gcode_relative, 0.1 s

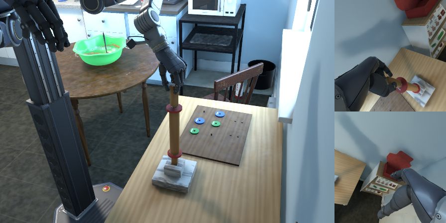R 486 -340 719, 0 0 -100, 100 0 0, 96, tips 15 -12 123, 21 106 124, 4 106 125, -13 107 122, -28 104 102. L 547 44 418, -1 0 -100, -98 18 1, 8, tips 17 -31 123, 16 -63 124, 6 -44 73, -10 -40 65, -21 -39 59. Base. Camera 1034 -707 933, -47 69 -56, 84 54 -4

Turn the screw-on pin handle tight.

T2 G91 G1 X-0.3 Y-0.1 Z-0.6 A0.1 B0.0 C-7.9 S0.0
T2 M100 (middle) 0.1 0.0 -1.3
T2 M100 (ring) 0.0 0.0 -1.1
